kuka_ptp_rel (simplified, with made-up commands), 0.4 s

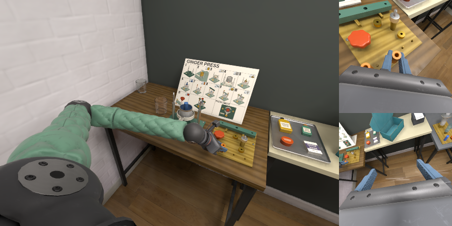R joints -19 62 66 137 -90 90 16, 463 -551 417, 74 20 -65, 21 -98 -6, 110. L joints 49 65 -71 128 -145 41 40, 685 200 42, 64 -46 -62, -59 -81 0, 18. Torso joints 724. Base. Head 41 35. Camera 124 56 613, 62 54 -58, 65 -76 0

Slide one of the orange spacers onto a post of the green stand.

R: PTP_REL {A1 -0.02, A2 -0.07, A3 0.00, A4 0.05, A5 -0.03, A6 0.00, A7 -0.02}
L: PTP_REL {A1 3.65, A2 2.32, A3 2.17, A4 1.59, A5 3.82, A6 4.20, A7 2.22}
L: GRIP(12.5)
